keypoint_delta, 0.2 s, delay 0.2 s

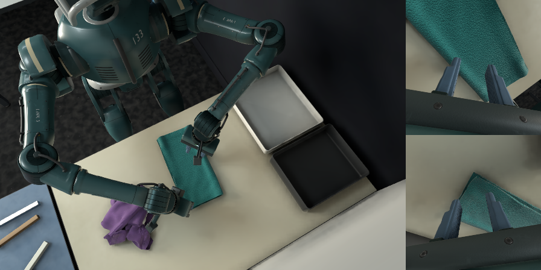R -85 967 176, 26 96 12, -89 19 41, 37. L -49 951 348, -21 98 -5, -90 -17 40, 38. Base. Camera 1807, -2 92 40, 100 2 0

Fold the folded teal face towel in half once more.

R511505500479510494493496518 L523505456506501518491498492 B500500500
